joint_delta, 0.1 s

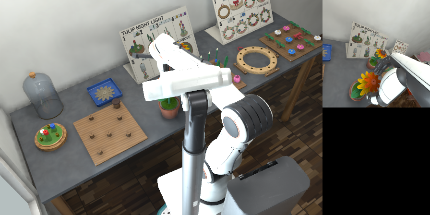R joints -7 -21 123 -47 61 39, 502 -21 255, 0 0 -100, 82 -57 0, 74, tips 22 18 176, 34 114 178, 9 113 178, -14 59 85, -31 58 77. Torso joints 398. Base. Camera -375 340 1153, 61 -22 -76, -40 -92 -5

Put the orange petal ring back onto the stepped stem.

R500502500499499502486t500504500i500499500m500497499r500500500l500500500 B500500500
